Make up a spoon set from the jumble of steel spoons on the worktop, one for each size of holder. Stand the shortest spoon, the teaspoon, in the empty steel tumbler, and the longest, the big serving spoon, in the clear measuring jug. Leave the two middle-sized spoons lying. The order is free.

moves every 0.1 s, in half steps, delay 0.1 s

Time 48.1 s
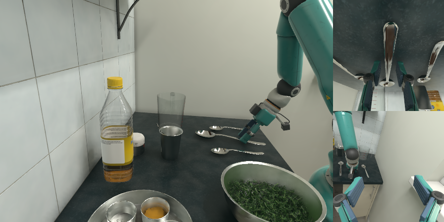C520 R687512440410507543538463585096e739466356 L577589432451586509482500402032e584476399

hold
hold
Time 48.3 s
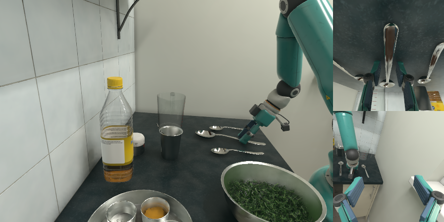C520 R687512440410507543538463585096e739466356 L577590432451586509482500402032e584476400

L499498498500500500468
hold
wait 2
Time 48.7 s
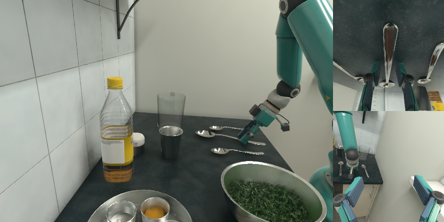C520 R687512440410507543538463585096e739466356 L576590432451587509482500402030e584476400

hold
hold
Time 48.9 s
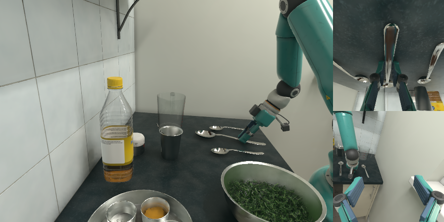C520 R687512440410507543538463585096e739466356 L576590432451587509482500402014e584476400

hold
hold
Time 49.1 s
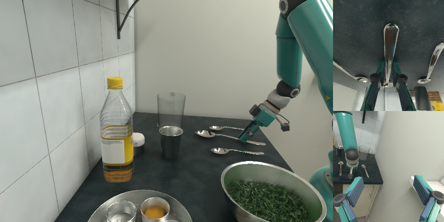C520 R687512440410507543538463585096e739466356 L576590432451587509482500402013e584476400

hold
hold
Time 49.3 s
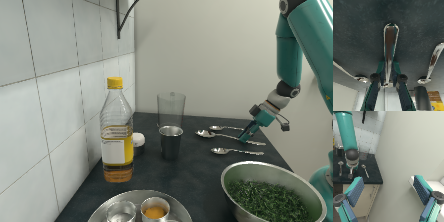C520 R687512440410507543538463585096e739466356 L576590432451587509482500402013e584476400

L495472503504496498500
L487444506507490496500
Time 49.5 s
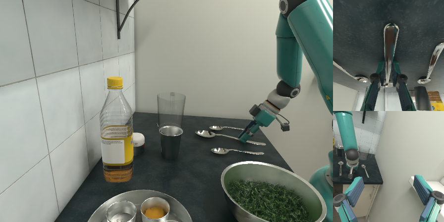C520 R687512440410507543538463585096e739466356 L576590432451587509483500402013e584476400

L473424513515476495500
L459416521525464492500
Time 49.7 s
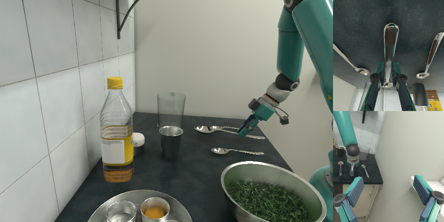C520 R687512440410507543538463585096e739466356 L575583433452587510488504401013e583473394

L449416523529458487500
L446420522531456487500
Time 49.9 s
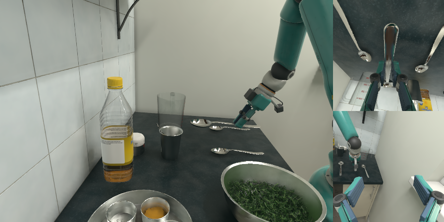C520 R687512440410507543538463585096e740466356 L570573436454588512503515401013e581470385

L445422523531454487500
L443424524533454486500
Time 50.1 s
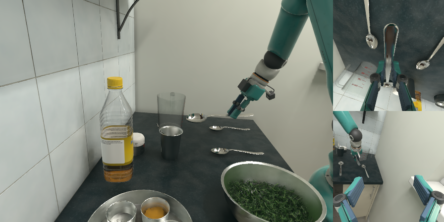C520 R687512440410507543538463585096e740466356 L564565438457589515521526406013e580468377

L443426524533454486500
L444426526534456487500
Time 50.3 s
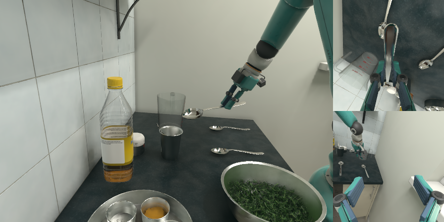C520 R687512440410507543538463585096e740466356 L557557441459589518539535415013e580466371

L442426527533456486500
L441426525533456486500
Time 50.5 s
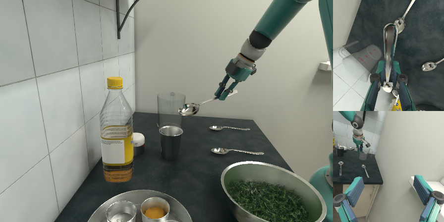C520 R687512440410507543538463585096e740466356 L551549444461589523554543428013e580466367

L441426525533454486500
L443428524533454486500
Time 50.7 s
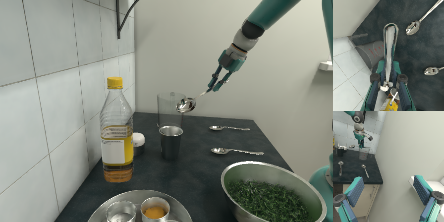C520 R687512440410507543538463585096e739466356 L545542446462588527568547444013e580466364

L441428525533456486500
L441428525535456485500
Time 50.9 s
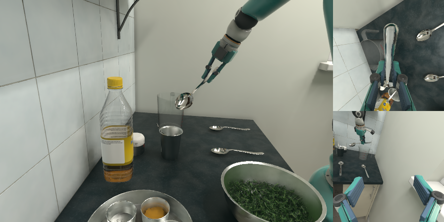C520 R687512440410507543538463585096e739466356 L538534449462587532579548463013e580466364

L440428523535456485500
L440428523534456483500
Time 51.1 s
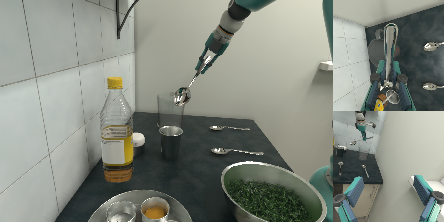C520 R687512440410507543538463585096e739466356 L533528451462585535585547478013e580466364

L438432524534456483500
L437438527537456484500
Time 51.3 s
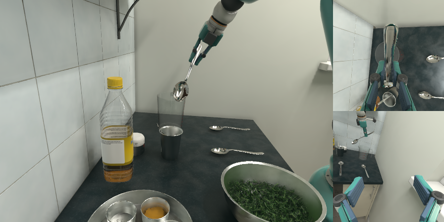C520 R687512440410507543538463585096e739466356 L525519454461582541591541504013e579466365

L438446529538456483500
L439454531540458482500
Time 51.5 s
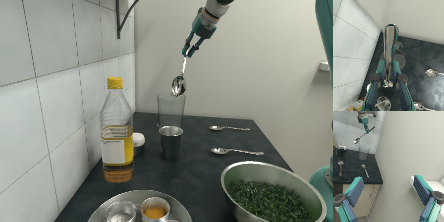C520 R687512440410507543538463585096e739466356 L518513457459579545591533525013e578467368

L438464533542458481500
L443476533540462482500
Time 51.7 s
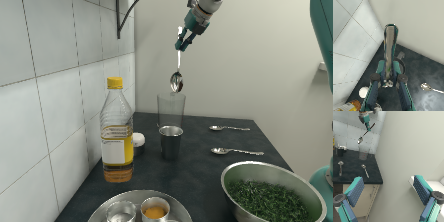C520 R687512440410507543538463585096e739466356 L512508461457575551588521543013e576468371

L453492526533470486500
L466502517524478490500
